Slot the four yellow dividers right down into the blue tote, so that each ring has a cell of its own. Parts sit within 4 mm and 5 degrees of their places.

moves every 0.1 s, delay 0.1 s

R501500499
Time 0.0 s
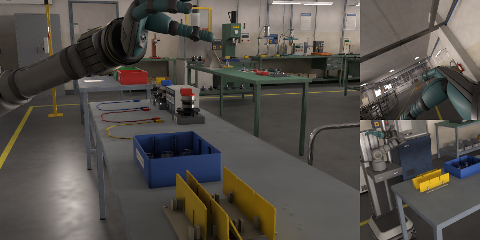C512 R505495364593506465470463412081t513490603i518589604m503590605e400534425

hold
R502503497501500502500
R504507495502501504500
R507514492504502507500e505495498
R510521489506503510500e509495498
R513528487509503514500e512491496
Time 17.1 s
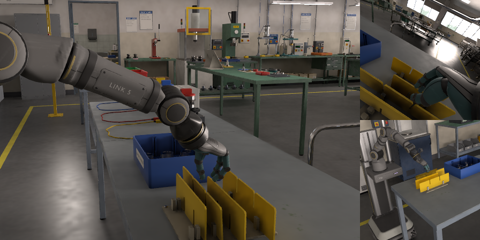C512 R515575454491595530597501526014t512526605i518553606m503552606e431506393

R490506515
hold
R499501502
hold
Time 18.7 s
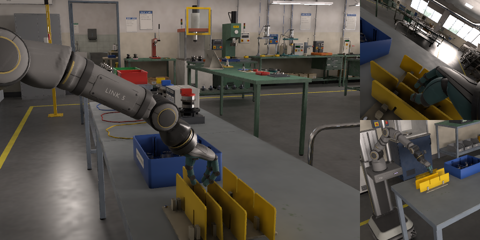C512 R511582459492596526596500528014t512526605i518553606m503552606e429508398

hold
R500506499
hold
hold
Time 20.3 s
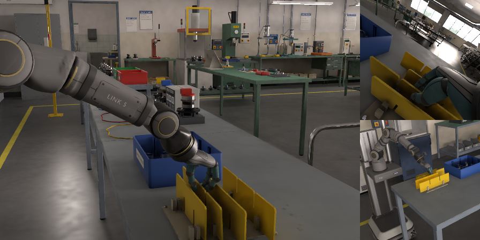C512 R511585459493596526596500528005t512530605i518548606m503548606e430509398

Rt500507499i500493499m501494499
R500495499t500504499i500496499m501498499
R500487499t501508497i499494497m500498498
R500475499t501509496i499494497m500498498
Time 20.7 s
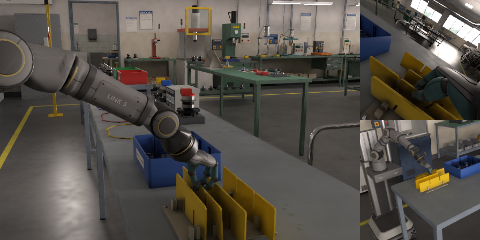C512 R511584459493596526596500528001t512533605i518545606m504546605e430509398

R500465499t501510497i499493498m500496499
R500454499
R500443498i500493497
R497440488499500500500
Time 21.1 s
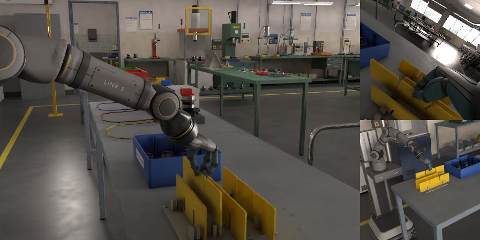C512 R511573459493596526596500528000t512533605i518545606m503546606e428507397

R493444473497500500500
R489458457495501500500
R486474447494500500500
R486487448495500500500
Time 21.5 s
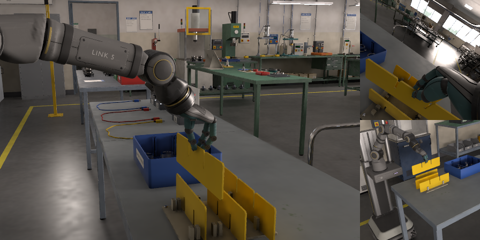C512 R509557451493597523596500528000t512533605i519545605m503546606e423501391

R488494457
R492498470
R496499483
hold
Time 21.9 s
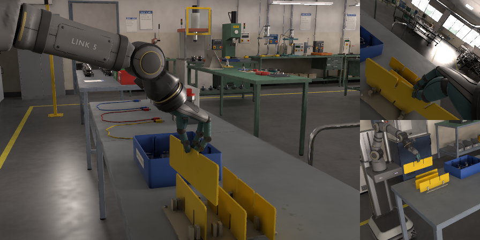C512 R505555438493598520596501528000t512533605i519545605m503546606e417496381

R500500497
hold
hold
hold
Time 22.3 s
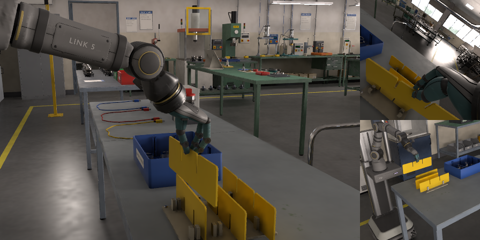C512 R505555437493598520596501528000t512533605i519545605m503546606e416495380

B500505500
Rt502510497i499494499m500496498 B501513500
B503524500
B504534500
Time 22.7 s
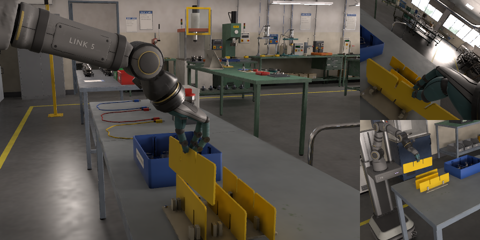C512 R504555439493598520596501528000t513533605i519545606m503546606e416495382

B505544500
B505552500
B506558500
B506564500
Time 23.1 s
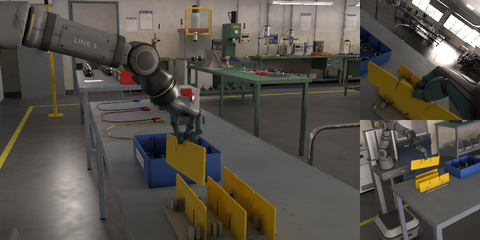C512 R501555461493598520596501528000t513533605i518545606m503546606e412495405

B507568500
B507572501
B507573501
B507573500
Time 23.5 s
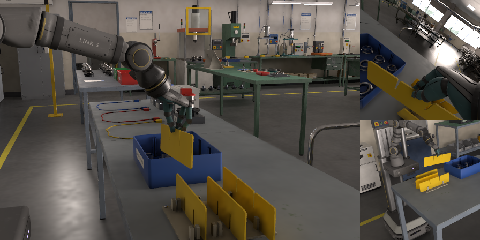C512 R495555490493598520596501528000t513533605i518545606m503546606e407495433

B507571500
B507568500
B507564500
B506558500
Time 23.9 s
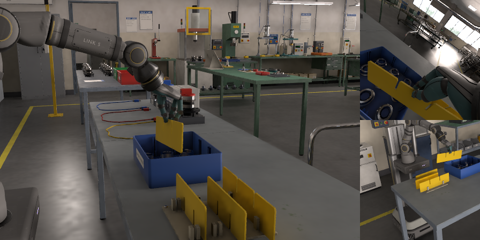C512 R491555515493598519596501528000t513533605i518545606m503546606e403495455

B505551500
B504543500
B504534500
B503524500
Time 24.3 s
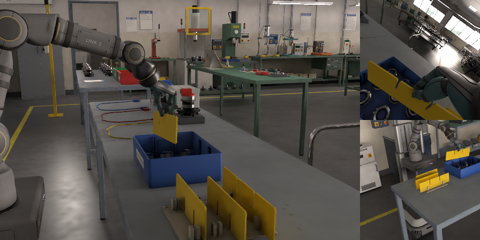C512 R487555535493598519596501528000t513533605i518545606m503546606e399495476

B502513500
hold
hold
hold
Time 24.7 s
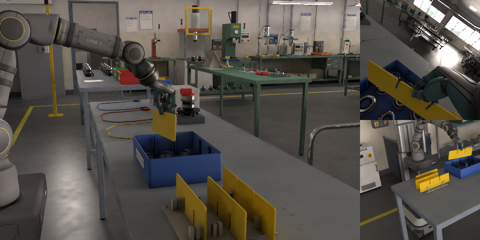C512 R487555539493598519596501528000t513533605i518545606m503546606e398495482

hold
R499504501502500498500
R499509501504501497500
R498513502506501495500
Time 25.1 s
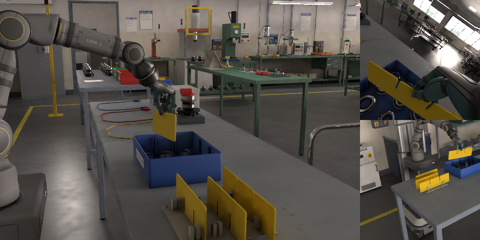C512 R486556539494598520596500528000t513533605i518545606m503546606e398495482

R497514503506502495500
R498514502
R499513500503501498500i499493497
R500512500
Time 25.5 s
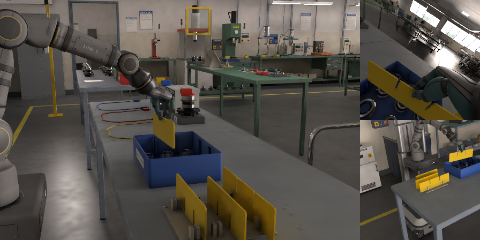C512 R486560540499597526596494526000t513533605i518545606m503546606e397495481

R500511500
R500508501500500500500
R500505502
R500504501501500500500
